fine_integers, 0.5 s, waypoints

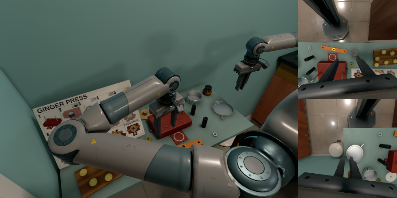R 413 -362 184, -1 0 -100, 31 95 0, 18. L 405 194 236, -1 0 -100, 0 100 0, 70. Base. Camera 52 491 841, 62 -39 -68, -56 -83 -4
41305,-36191,18435,-4895,-30978,46,1768,40514,19429,23643,-14,-31328,12,7040,0,0,0

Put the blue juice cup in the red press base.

41024,-36827,5078,-8094,-30399,1,1756,42900,24551,7395,2,-31424,7,7040,2,-12,-3
